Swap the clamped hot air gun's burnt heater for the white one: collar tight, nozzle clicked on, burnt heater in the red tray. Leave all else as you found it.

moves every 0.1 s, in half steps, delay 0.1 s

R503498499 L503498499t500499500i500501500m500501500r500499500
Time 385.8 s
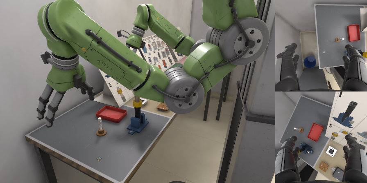C525 R486562471458589481500521598126t518426647i518574647m482574647r482426647e573544455 L451562372477593529559490580126t518574647i518426647m482426647r482574647e529546361

L503498504499504502500t500494500i500506500m500506500r500494500
L502498505496512503500t500488500i500512500m500512500r500488500
R502500501 L502498510496520504500t500489500i500512500m500512500r500488500
L503498513495522506500t500491500i500511500m500511500r500489500
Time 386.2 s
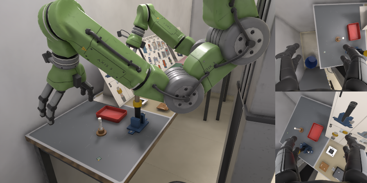C525 R486562471458589481500521598126t518426647i518574647m482574647r482426647e573544455 L451562373478593528565493576110t518563647i518437647m482437647r482563647e529546361

L504498515494526508500t500494500i500511500m500511500r500489500
L502498519491534509500t500495500i500511500m500511500r500489500
L501496521489538508500t500495500i500511500m500511500r500489500
L503496521491538509500t500493500i500511500m500511500r500489500
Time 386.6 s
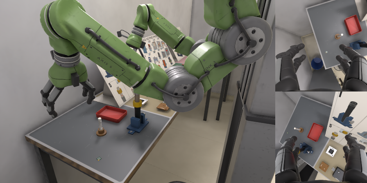C525 R486562471458589481500521598126t518426647i518574647m482574647r482426647e573544455 L451561377479594528581501559090t518556647i518450647m482450647r482550647e528544362

L504496520491538509500t500492500i500511500m500511500r500489500
L504496520490538511500t500491500i500512500m500512500r500488500
L503496521490538511500t500491500i500512500m500512500r500488500
L503496521491538509500t500491500i500512500m500512500r500488500
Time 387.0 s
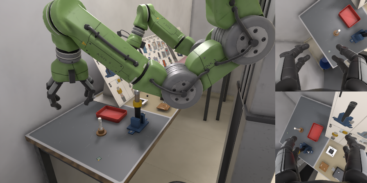C525 R486562471458589481500521598126t518426647i518574647m482574647r482426647e573544455 L451561382480594527593510535066t518545647i518463647m482463647r482537647e529543362

L501496521491538509500t500492500i500505500m500505500r500495500
L501498521491538509500t500490500i500506500m500506500r500494500
L503496521491538509500t500488500
L504496520490538511500t500496499i500508498m500508498r500492498
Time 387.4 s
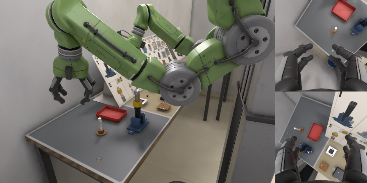C525 R486562471458589481500521598126t518426647i518574647m482574647r482426647e573544455 L451560386481595526598517510049t518535647i518470647m482470647r482530647e528542363

L504496520490538511500t500487496i500522493m500522493r500478493
L503498521491538509500t500498500i500501500m500501500r500499500
Re500502500 L503498521491538509500t500489498i500509498m500509498r500491498e501486503
L501496521490538511500t500502502i500489503m500489503r500511503
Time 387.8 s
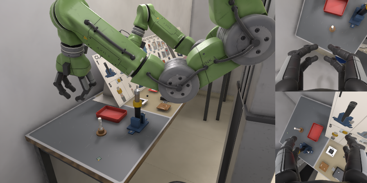C525 R486562471458589481500521598126t518426647i518574647m482574647r482426647e573544455 L451560390481595524596523482028t518526645i518482644m482482644r482518644e528540364

L504496520490538511500
L504496520491538509500
L504496520491538509500
L503496521491538509500
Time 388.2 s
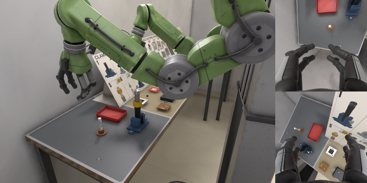C525 R486562471458589481500521598126t518426647i518574647m482574647r482426647e572544455 L451560395481596522583527451037t518526647i518474646m482474646r482526646e528538365

L503496521490538511500
L501498521488538510500
L502498519489538508500
L504496520491538509500
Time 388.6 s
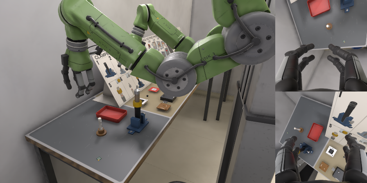C525 R486562471458589481500521598126t518426647i518574647m482574647r482426647e572544455 L451559399481596520564527429037t518527647i518474646m482474646r482526646e527536366

L504496520491538509500
L503496521490538511500
L503496521490538511500
L503498521491538509500
